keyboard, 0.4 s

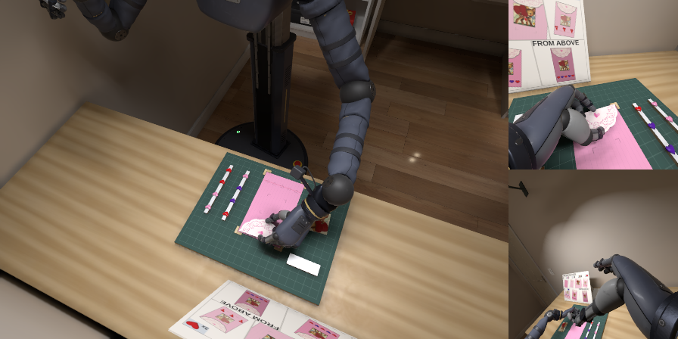R -352 325 634, 81 35 -47, -39 -28 -88, 96, tips 15 -12 123, 21 106 124, 4 106 125, -13 107 122, -28 104 102. L 0 780 314, -59 77 27, 41 0 91, 22, tips 16 -20 124, 15 -69 125, 6 -44 66, -10 -42 59, -21 -40 53. Camera 813, -3 84 54, 100 4 0

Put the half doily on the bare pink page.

L> d1 f6 e1 z3 thumb 0 6 1 index -1 -8 1 middle 0 1 4 ring 0 0 3 little 0 1 2
